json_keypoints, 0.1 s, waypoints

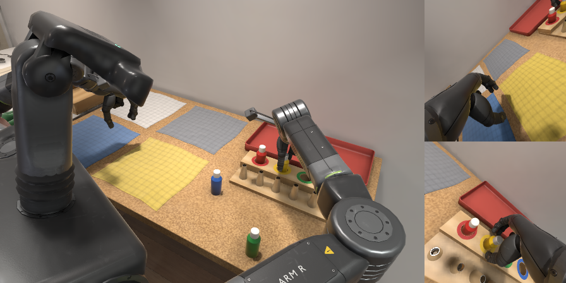R 658 16 865, 0 0 -100, 93 38 0, 47, tips 15 16 125, 24 78 125, 6 77 125, -10 40 66, -22 39 59. L 351 388 938, 0 1 -100, -98 -17 0, 56, tips 15 -12 124, 24 -82 125, 7 -83 125, -10 -40 66, -22 -40 59. Base. Camera 56 -351 1380, 55 62 -56, 76 -65 3
{"right": {"points": [658.0, 15.4, 984.9, 627.3, 3.2, 864.9, 689.1, 28.2, 865.0], "thumb": [15.0, 15.7, 124.6], "index": [23.7, 77.5, 125.3], "middle": [5.9, 77.4, 125.4], "ring": [-9.8, 40.1, 66.1], "little": [-21.7, 39.5, 59.2]}, "left": {"points": [351.4, 387.5, 1058.3, 313.6, 381.5, 938.4, 388.1, 394.7, 938.2], "thumb": [15.0, -11.6, 124.3], "index": [23.8, -82.0, 125.0], "middle": [6.8, -82.6, 124.9], "ring": [-9.8, -40.2, 66.2], "little": [-21.8, -39.6, 59.2]}, "base": [0.0, 0.0, 0.000]}

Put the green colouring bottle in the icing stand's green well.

{"right": {"points": [656.9, 15.6, 989.6, 626.4, 3.2, 869.6, 688.2, 27.6, 869.7], "thumb": [15.1, 16.5, 124.3], "index": [23.7, 77.7, 125.2], "middle": [5.8, 77.6, 125.4], "ring": [-9.9, 40.3, 66.2], "little": [-21.5, 39.4, 59.0]}, "left": {"points": [351.8, 387.2, 1058.2, 313.8, 381.5, 938.3, 388.6, 394.8, 938.1], "thumb": [15.2, -11.3, 124.3], "index": [23.8, -82.1, 125.0], "middle": [6.7, -82.7, 124.9], "little": [-21.4, -39.5, 58.4]}, "base": [0.3, 0.2, 0.000]}
